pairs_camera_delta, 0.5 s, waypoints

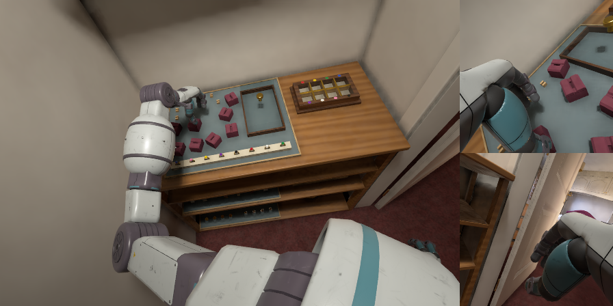R 629 342 828, 32 -5 95, 47 -86 -20, 30, tips 21 33 154, 30 83 155, 6 83 154. L -130 -168 983, 21 49 85, -27 86 -43, 66, tips 21 -14 153, 30 -101 154, 6 -101 155. Base. Camera 1604, -18 -52 -83

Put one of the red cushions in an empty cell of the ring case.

R: position x=+0 y=-1 z=+0 rotation rx=+0.0 ry=+0.1 rz=+0.0 grip=+1 thumb thumb_x=+0 thumb_y=+0 thumb_z=+0 index index_x=+0 index_y=-1 index_z=+0 middle middle_x=+0 middle_y=+0 middle_z=+0 | L: position x=-29 y=+18 z=+14 rotation rx=-0.8 ry=-3.2 rz=-3.2 grip=+1 thumb thumb_x=+0 thumb_y=+0 thumb_z=+0 index index_x=+0 index_y=+0 index_z=+0 middle middle_x=+0 middle_y=+0 middle_z=+0 | base forward=+0 left=+0 turn_left=+0.0
